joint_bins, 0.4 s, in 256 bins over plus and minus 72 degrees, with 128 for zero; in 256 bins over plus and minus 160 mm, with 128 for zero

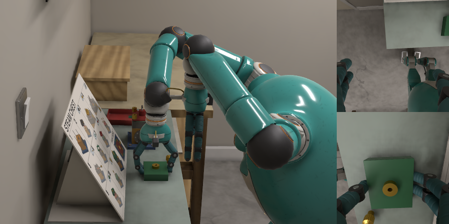R joints 143 32 -98 98 114 -71 83, 419 75 23, 0 -1 -100, 99 11 0, 66, tips 0 -46 146, 12 37 146, -12 37 146. L joints 142 106 -67 125 -49 113 -30, 316 309 220, 0 -1 -100, 0 -100 1, 126, tips 0 75 145, 12 -74 147, -12 -74 147. Torso joints 353. Camera 350 1574 792, 2 -93 -36, -100 -4 4

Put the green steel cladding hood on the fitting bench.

128 128 128 128 128 128 128 163 128 110 129 128 146 129 128 145 129 128 128 128 128 128 128 128 255 128 128 128 128 128 128 128 128 128 128
